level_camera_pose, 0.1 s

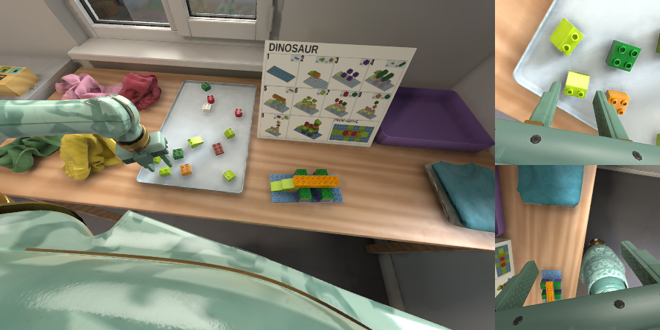R 558 151 72, 0 100 0, 24 0 -97, 110. L -275 457 252, 1 100 -1, 95 -1 31, 44. Base. Camera 507, 0 87 49, 100 0 0
R640538268500600500524500403110 L431614313501600499595499531044 B500500500

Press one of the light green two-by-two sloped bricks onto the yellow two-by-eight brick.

hold
